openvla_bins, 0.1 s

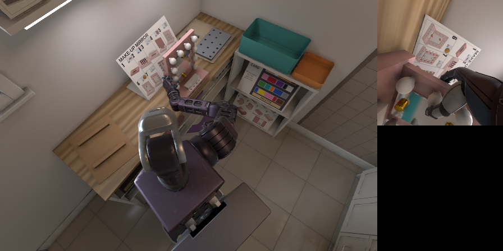R -88 -262 1101, 36 -71 60, -92 -35 14, 58, tips 15 6 105, 20 76 106, 6 76 105, -8 34 55, -18 33 49. Base. Camera 1817, -4 -43 -90

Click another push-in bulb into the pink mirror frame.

128 128 128 128 128 128 147 128 141 128 127 125 128 127 126 127 128 128 126 129 128 127 128 128 128
